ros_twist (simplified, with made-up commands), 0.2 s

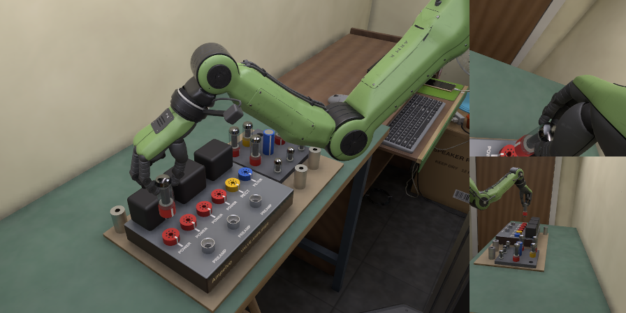R 647 -123 212, 2 -8 -100, 98 22 0, 21, tips 15 29 124, 24 64 125, 6 65 125, -10 43 56. Base. Camera 635 435 653, -17 -80 -58, -98 21 -1

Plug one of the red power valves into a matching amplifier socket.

twist: {linear: {x: 0.002, y: 0.000, z: -0.104}, angular: {x: -0.01, y: -0.01, z: 0.03}}
gripper: {position: 0.006}
thumb: {thumb_x: 0.000, thumb_y: 0.000, thumb_z: 0.000}
index: {index_x: 0.000, index_y: 0.000, index_z: 0.000}
middle: {middle_x: 0.000, middle_y: 0.000, middle_z: 0.000}
ring: {ring_x: 0.000, ring_y: 0.000, ring_z: 0.000}
cmd_vel: {linear: {x: 0.000, y: 0.000}, angular: {z: 0.00}}
